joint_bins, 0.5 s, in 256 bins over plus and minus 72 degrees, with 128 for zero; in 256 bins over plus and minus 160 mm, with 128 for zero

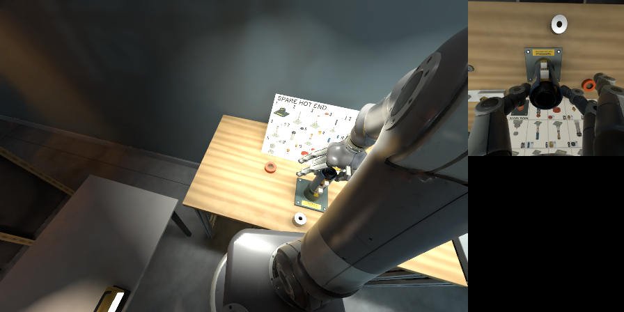R joints -26 4 -55 132 -5 52 -125, 388 -162 992, 3 3 -100, 25 97 4, 53, tips 0 -40 176, 30 98 176, 0 36 178, -30 99 175. Torso joints 747. Base. Head 4 55. Camera 12 162 1606, 58 4 -82, 7 -100 0

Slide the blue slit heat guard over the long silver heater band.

130 132 129 129 135 124 124 64 128 128 128 128 128 128 128 128 128 128 128 128 128 128 128 128 128 128
